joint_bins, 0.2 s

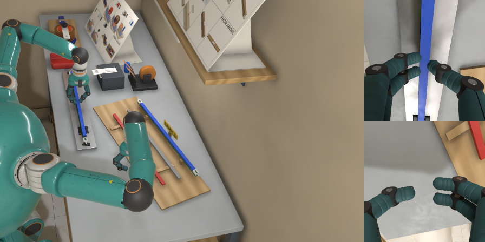R joints 116 87 -69 129 107 -92 98, 401 -228 109, 0 -1 -100, 87 -49 1, 22, tips 0 -21 130, 12 19 131, -12 19 131. L joints 109 95 -78 124 -79 85 38, 417 307 43, -5 3 -100, 96 -26 -6, 8, tips 0 13 145, 12 -12 146, -12 -12 146. Torso joints 368. Base. Camera -171 -1181 1310, 48 60 -64, 84 -53 13

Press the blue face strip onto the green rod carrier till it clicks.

128 128 128 128 128 128 128 46 128 128 128 128 128 128 128 128 128 127 127 128 129 127 127 130 0 128 128 128 128 128 128 128 128 128 128 128 128 128
